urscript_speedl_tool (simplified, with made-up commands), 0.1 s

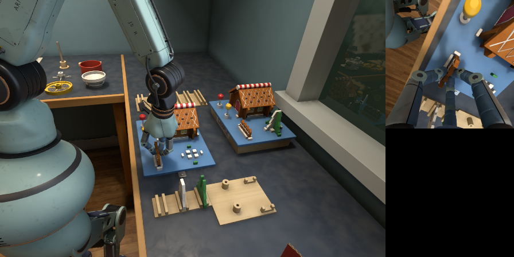R -80 476 537, -11 99 9, 96 8 29, 4, tips 0 -13 146, 5 5 145, -7 5 144. Base. Camera 532, 3 58 81, 100 -5 0

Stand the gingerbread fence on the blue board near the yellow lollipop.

speedl(in_tool([-0.008, 0.001, 0.021, 0.00, -0.02, -0.03]), a=5)
rq_move(255)
set_thumb([0.000, 0.000, 0.000])
set_index([0.000, 0.000, 0.000])
set_middle([0.000, 0.000, 0.000])
set_base([0.000, 0.000, 0.00])
